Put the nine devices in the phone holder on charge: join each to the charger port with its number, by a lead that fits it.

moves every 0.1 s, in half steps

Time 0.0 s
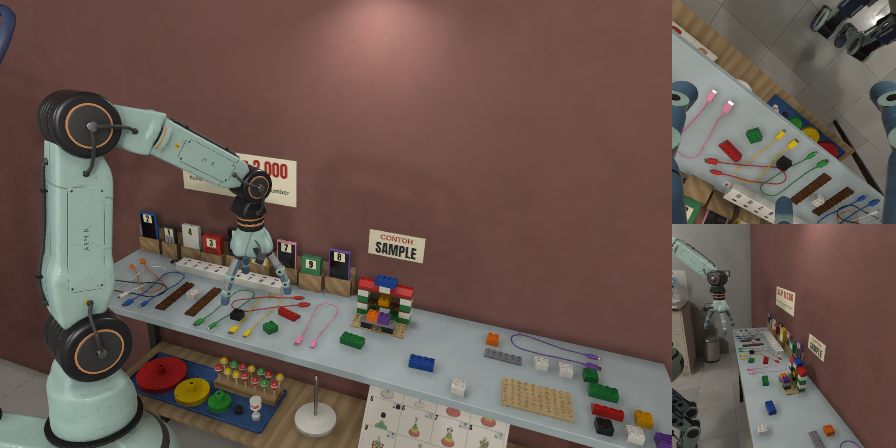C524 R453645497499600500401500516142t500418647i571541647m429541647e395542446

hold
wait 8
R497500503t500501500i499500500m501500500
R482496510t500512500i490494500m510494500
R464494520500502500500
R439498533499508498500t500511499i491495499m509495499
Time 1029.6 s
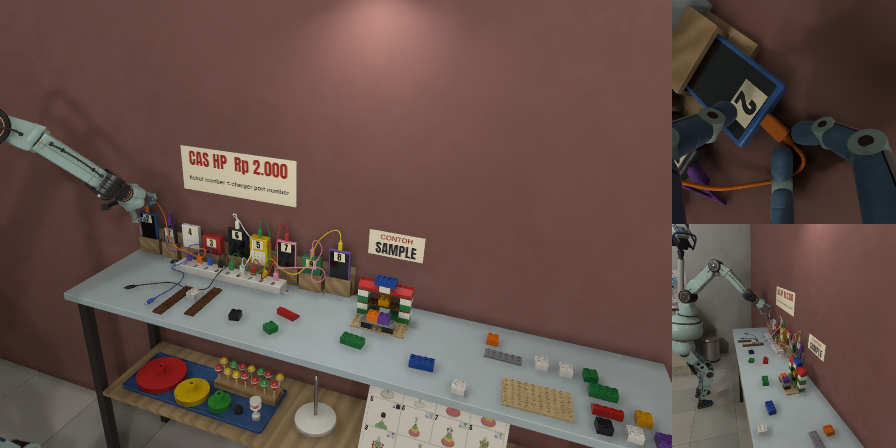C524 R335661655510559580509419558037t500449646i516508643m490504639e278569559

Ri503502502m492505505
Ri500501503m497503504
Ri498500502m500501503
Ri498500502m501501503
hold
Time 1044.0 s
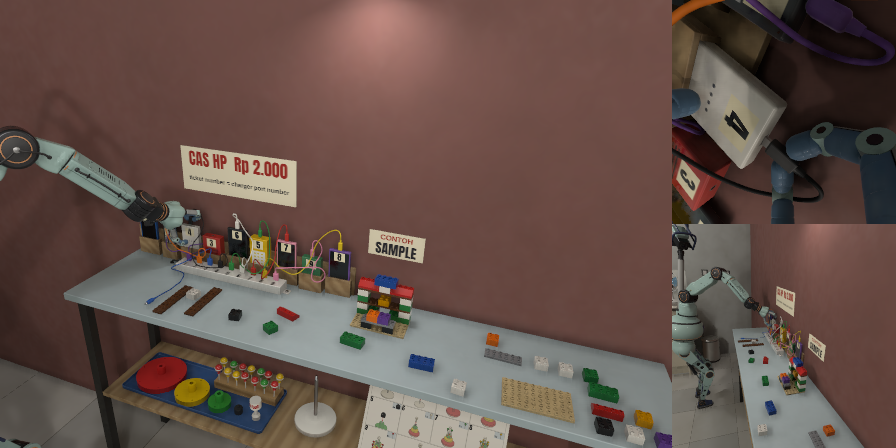C524 R378669642538552576522415548052t500425638i510506629m486507633e295583558

R498504500483502503500
R502502500487502504500
hold
hold
hold
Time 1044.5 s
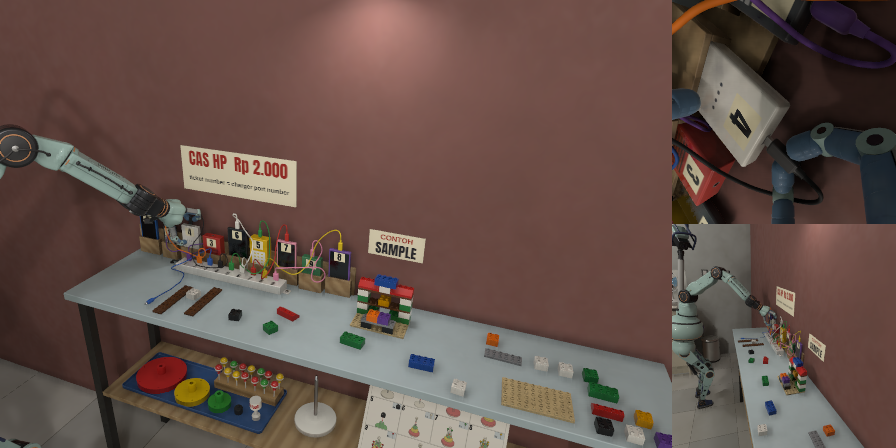C524 R378669642538559572524419554052t500425638i509506629m485507633e294582558

R498504498
hold
R498506498
R498508498
R498508498
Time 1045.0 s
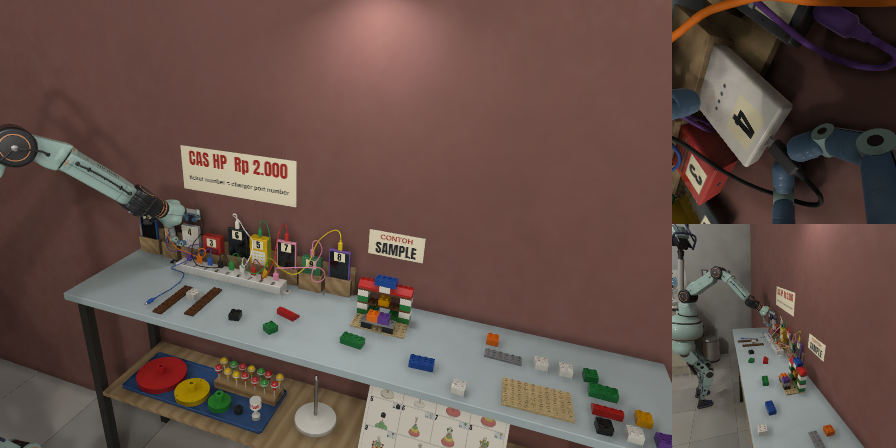C524 R377670641538558572524419554053t500425638i509506629m485508633e294582558

R500508498
hold
hold
Rt500501505i507504505m496502499
Ri506504503
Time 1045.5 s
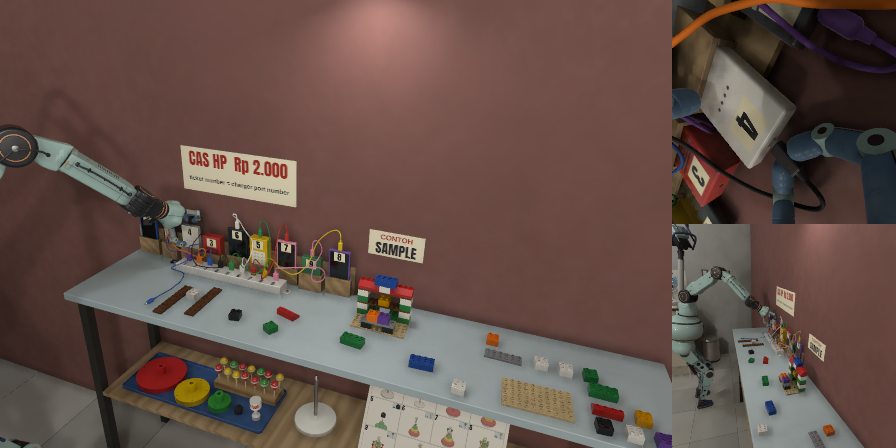C524 R377670641538559572524419554055t500425640i511507631m484509633e294582558

Rt500502505i508504505m492505504
R500500500t500502504i508504504m492505504
Rt500500504i504502504m499501503
Rt500497502i499499502m504498501
Rt500495501i496498501m504498501
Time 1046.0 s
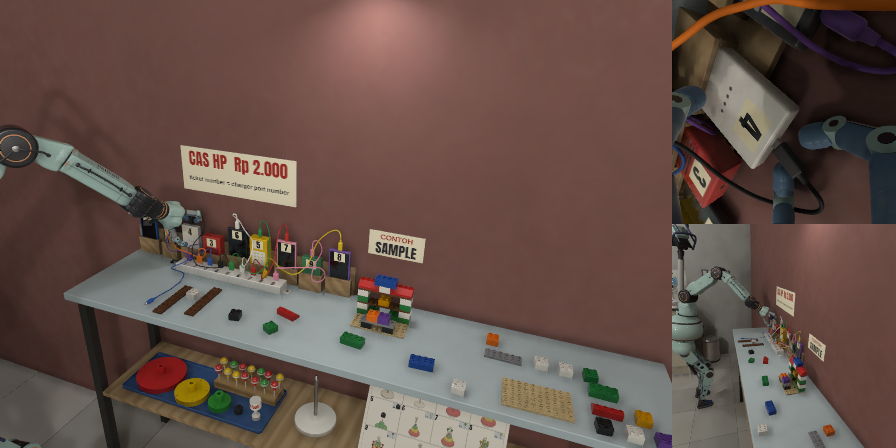C524 R377671641538559572524419554063t500424646i518510636m480511636e294582558

Rt500495500i496497501m504498501
Rt500499501i498498502m504498502
Rt500499500i499499502m504498501
Rt500499500i500500502m503499501
Rt500498500i501501503m500500502
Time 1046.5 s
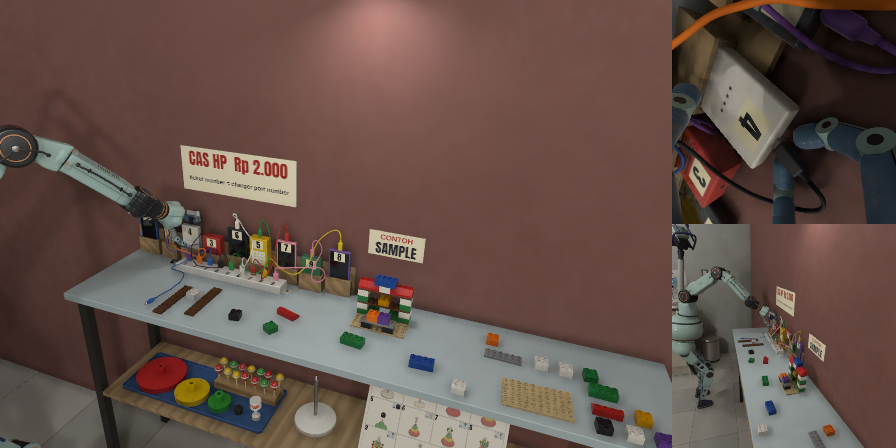C524 R377671641538559572524419554061t500420646i515508638m484509638e294582558

Rt500498500i502501503m501500502
R498496498498498502500t500498500i502501503m501500502
R497486493489496506500t500497499i503502502m499501502
R498478491482494511500t500496499i503502503m497502503
R499476494479494512500t500496499m496502503
